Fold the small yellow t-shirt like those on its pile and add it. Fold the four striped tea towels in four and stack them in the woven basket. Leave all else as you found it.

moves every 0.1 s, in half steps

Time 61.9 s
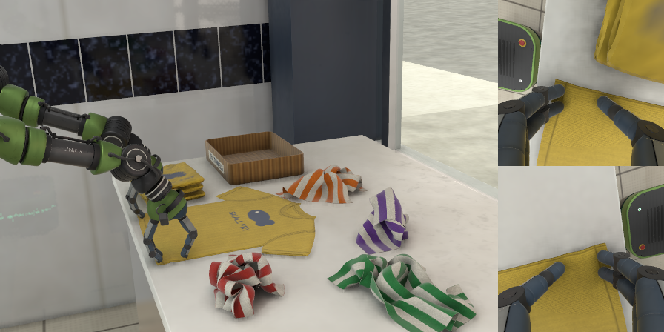C518 R448659577500600500401500487039t500472646i512528647m488528647e363564537 L425659649500600500589500545039t500528646i512472646m488472646e332564633

Rt500505500i500495500m500495500 L498502501t500495500m500505500
R500504500t500505500i500495500m500495500 Lt500495500i500505500m500505500
Rt500505500i500495500m500495500 Lt500495500i500504500m500505500
Rt500505500i500495500m500495500 L498504501t500495500i500504500m500504500
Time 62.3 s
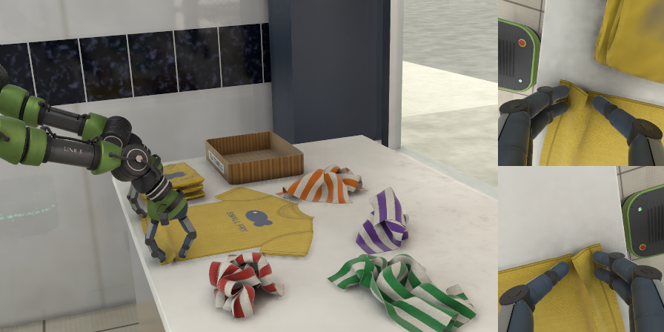C518 R448659577500600500401500487028t500478646i512522646m488522646e363564537 L425659649501600500589500545027t500522645i512478646m488478646e332564633

R498502499t500505500i500496500m500495500 Lt500495500i500504500m500504500
Rt500505500i500496500m500495500 Lt500495500i500504500m500504500
Rt500505500i500496500m500495500 L498502499501500502500t500495500i500504500m500504500
R498504499t500505500i500496500m500496500 Lt500495500i500504500m500504500
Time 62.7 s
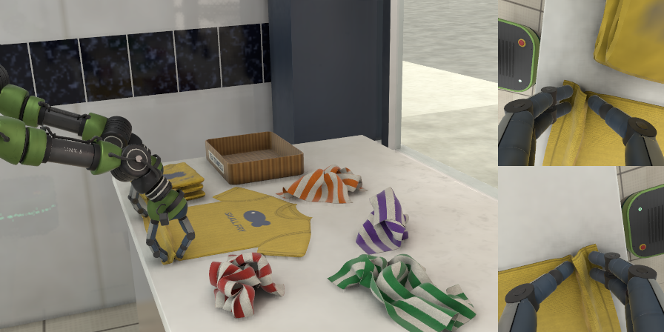C518 R448659577500600500401500487017t500483645i512517646m488517646e363564537 L425659649500600500589500545017t500516645i512482646m488482646e332564633

Rt500505500i500496500m500496500 L496504499t500495500m500504500
Rt500505500i500496500m500496500 Lt500496500i500503500m500504500
Rt500505500m500496500 Lt500496501i500503501m500504501
Rt500505500i500497500m500496500 Lt500496501i500503501m500504501
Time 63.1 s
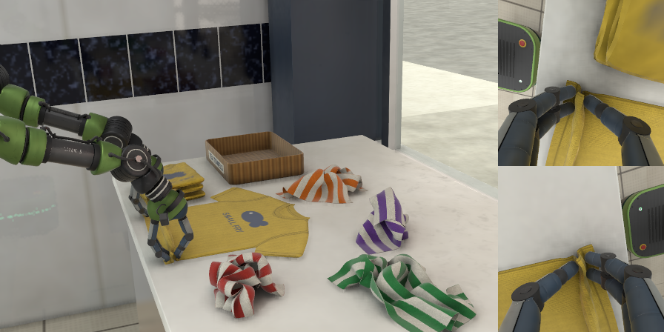C518 R448659577500600500401501487006t500489645i512513646m488513646e363564537 L425659649500600500589500545008t500511645i512486646m488486646e333564633

Rt500504500i500497500m500496500 Lt500496500i500504500m500504500
Rt500504500i500497500m500496500 Lt500495500i500505500m500505500
Rt500505500i500497500m500496500 Lt500495500i500505500m500505500
Rt500503500i500496500m500495500 Lt500495500m500505500
